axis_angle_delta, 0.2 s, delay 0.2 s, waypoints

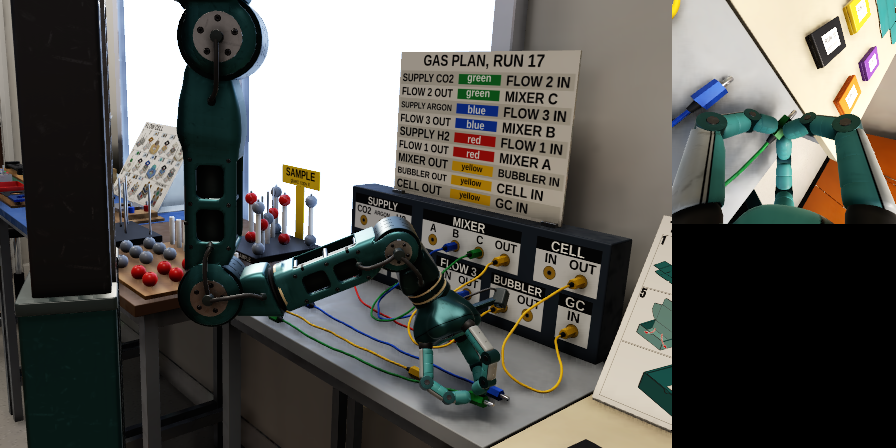R 400 -172 31, 19 -62 -76, -72 -62 32, 11, tips 0 -17 136, 7 4 133, -14 8 137. Base. Camera -50 -882 456, 31 93 -22, 95 -31 3

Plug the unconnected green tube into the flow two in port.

position: 2.0 3.2 4.2; rotation: 0.15 -0.12 0.98 12.9; gripper: 0.0; thumb: 0.0 0.5 -0.3; index: -0.1 -0.1 -0.1; middle: 0.7 -0.4 -0.5
base: 0.0 0.0 0.0
